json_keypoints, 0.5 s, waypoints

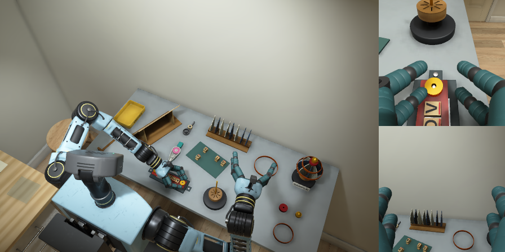R 369 -390 458, 98 19 -9, 18 -98 -7, 112, tips 19 -66 131, 19 66 131, -19 66 131, -19 -66 131. L 366 -99 55, -1 -84 -54, -100 1 1, 33, tips 19 25 131, 19 -24 131, -19 -26 131, -19 25 131. Base. Camera -181 -451 1366, 52 29 -80, 46 -89 -1
{"right": {"points": [251.8, -412.5, 468.7, 357.2, -325.4, 462.9, 381.1, -454.6, 453.5], "thumb": [18.6, -65.9, 131.2], "index": [18.6, 65.7, 131.2], "middle": [-18.6, 65.7, 131.2], "ring": [-18.6, -65.7, 131.2]}, "left": {"points": [367.4, 2.1, 120.0, 339.8, -98.4, 54.8, 393.1, -98.7, 54.6], "thumb": [18.6, 25.0, 131.4], "index": [18.6, -24.5, 131.1], "middle": [-18.6, -26.0, 131.3], "ring": [-18.6, 24.6, 131.4]}, "base": [0.0, 0.0, 0.000]}

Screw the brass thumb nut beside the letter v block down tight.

{"right": {"points": [251.8, -412.1, 468.8, 357.3, -325.0, 462.9, 381.2, -454.2, 453.7]}, "left": {"points": [362.9, -23.0, 119.8, 335.2, -123.5, 54.9, 387.9, -124.0, 54.5], "thumb": [18.6, 24.2, 131.4], "index": [18.6, -24.1, 131.1], "middle": [-18.6, -20.9, 131.1], "ring": [-18.6, 25.3, 131.2]}, "base": [0.1, 0.2, 0.000]}
